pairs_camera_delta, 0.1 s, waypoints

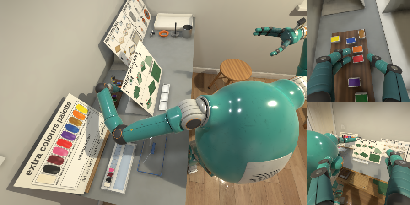R 530 -287 685, -97 23 6, -18 -88 43, 126, tips 0 -75 146, 12 74 147, -12 74 147. L -257 -107 1041, 15 -13 98, 95 29 -10, 37, tips 0 28 145, 12 -26 146, -12 -27 146. Base. Camera 847, -7 -53 -84

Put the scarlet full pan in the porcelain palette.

R: position x=+0 y=+0 z=+0 rotation rx=+0.0 ry=-0.1 rz=+0.0 | L: position x=-2 y=+7 z=+13 rotation rx=-0.1 ry=-0.4 rz=-0.6 grip=+1 thumb thumb_x=+0 thumb_y=+1 thumb_z=+0 index index_x=+0 index_y=+0 index_z=+0 middle middle_x=+0 middle_y=-1 middle_z=+1 | base forward=+0 left=-1 turn_left=+0.0
